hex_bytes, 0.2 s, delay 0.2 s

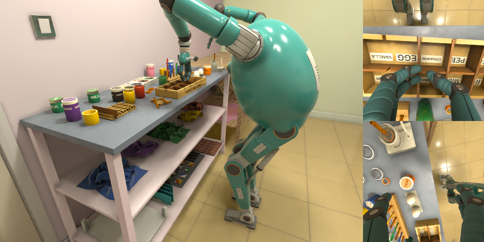R 254 124 1531, 1 100 0, 79 0 -61, 126, tips 0 -75 146, 12 74 147, -12 74 147. L 11 266 1178, -2 100 -2, -52 -2 -85, 11, tips 0 15 145, 12 -13 146, -12 -13 146. Base. Camera 1167, -1 41 91, 100 3 0

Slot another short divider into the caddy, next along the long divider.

8008008008008008000008008008008008008008008008007EB87B773800800800E278008008008008008008007F27FF800800800
